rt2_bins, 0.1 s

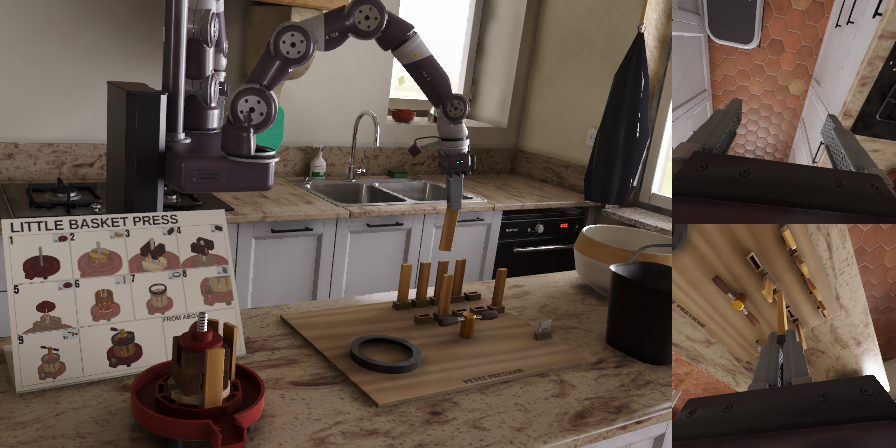R 491 -391 290, 16 -4 -99, 38 92 2, 8. L 192 416 353, 0 0 -100, 0 100 0, 94. Base. Camera -546 -1574 623, 50 82 -26, 86 -50 10

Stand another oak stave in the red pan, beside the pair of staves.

0 110 121 125 128 129 117 255 128 128 128 128 128 128 0 128 128 128
